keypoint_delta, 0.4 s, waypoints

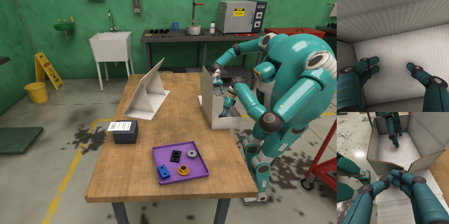R 330 647 1191, -1 60 -80, -100 0 2, 0, tips 0 -4 145, 12 3 146, -12 4 146. L 301 674 989, -30 96 0, 16 5 99, 60, tips 0 39 145, 12 -38 147, -12 -38 146. Base. Camera 1495, -1 54 84, 100 2 0

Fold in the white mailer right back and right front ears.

R483489430528521521519521515t500502499i500499500m500499500 L498512501501501501500499492t500506501i500500500m500501501 B500500500
